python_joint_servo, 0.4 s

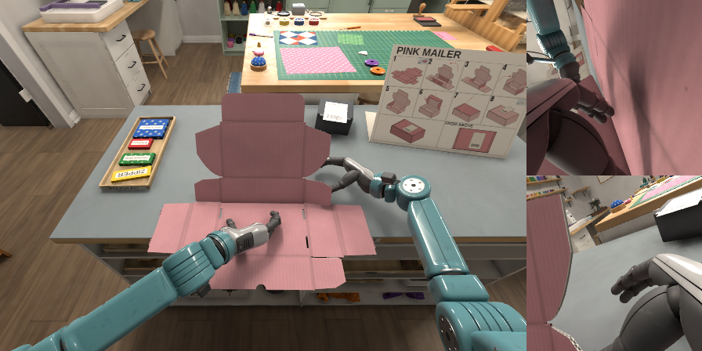R joints 31 15 -2 69 83 -57 0, 593 -159 838, 0 92 -38, 100 0 0, 80, tips 15 0 124, 21 94 125, 4 94 125. L joints 20 26 -52 116 -2 -40 -35, 469 29 813, 82 5 -57, -9 99 -6, 96, tips 12 9 124, 19 -102 125, 4 -102 125. Torso joints 278. Base. Head 0 48. Camera 158 0 1331, 67 0 -74, 0 -100 0
right.servo_j([0.543, 0.270, -0.036, 1.202, 1.446, -0.996, -0.004])
right.gripper.move(0.080)
right.move_thumb(0.015, 0.000, 0.124)
right.move_index(0.021, 0.094, 0.125)
right.move_middle(0.004, 0.094, 0.125)
left.servo_j([0.344, 0.452, -0.899, 2.016, -0.036, -0.697, -0.616])
left.gripper.move(0.096)
left.move_thumb(0.012, 0.009, 0.124)
left.move_index(0.019, -0.102, 0.125)
left.move_middle(0.004, -0.102, 0.125)
torso.move(0.278)
base.move(0.000, 0.000, 0.000)
head.move(0.000, 0.839)

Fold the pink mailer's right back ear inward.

right.servo_j([0.524, 0.273, -0.033, 1.227, 1.449, -1.000, 0.004])
right.gripper.move(0.081)
right.move_thumb(0.014, -0.001, 0.124)
right.move_index(0.021, 0.095, 0.125)
left.servo_j([0.346, 0.449, -0.901, 2.006, -0.034, -0.697, -0.616])
left.move_thumb(0.017, 0.009, 0.124)
left.move_index(0.022, -0.103, 0.125)
